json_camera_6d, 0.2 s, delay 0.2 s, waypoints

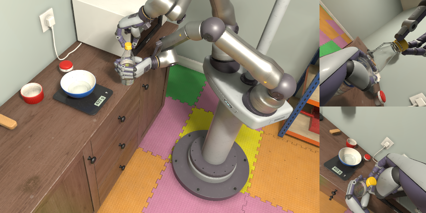R -130 -253 1209, -9 66 74, -94 -31 16, 22, tips 10 32 136, 24 69 138, 5 71 137, -11 28 71. L -185 -194 1300, -98 -22 1, 18 -76 62, 4, tips 15 -41 133, 24 -67 136, 6 -57 134, -13 -65 132. Camera 997, 9 -66 -75
{"right": {"position": [-0.130, -0.253, 1.209], "rotation": [-0.339, 0.682, -0.649, -0.936, -0.312, 0.161], "gripper": 0.022, "thumb": [0.010, 0.032, 0.136], "index": [0.024, 0.069, 0.138], "middle": [0.005, 0.071, 0.137], "ring": [-0.011, 0.028, 0.071]}, "left": {"position": [-0.185, -0.194, 1.300], "rotation": [0.125, -0.611, -0.782, 0.180, -0.761, 0.623], "gripper": 0.004, "thumb": [0.015, -0.041, 0.133], "index": [0.024, -0.067, 0.136], "middle": [0.006, -0.057, 0.134], "ring": [-0.013, -0.065, 0.132]}}

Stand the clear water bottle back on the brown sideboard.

{"right": {"position": [-0.130, -0.253, 1.209], "rotation": [-0.311, 0.691, -0.653, -0.946, -0.293, 0.140], "gripper": 0.007, "thumb": [0.026, 0.073, 0.117], "index": [0.022, 0.047, 0.129], "middle": [0.005, 0.051, 0.127], "ring": [-0.011, 0.028, 0.071]}, "left": {"position": [-0.185, -0.194, 1.299], "rotation": [0.121, -0.608, -0.784, 0.173, -0.765, 0.620], "gripper": 0.000, "thumb": [0.020, -0.060, 0.126], "index": [0.023, -0.054, 0.132], "middle": [0.005, -0.058, 0.134], "ring": [-0.013, -0.064, 0.132]}}
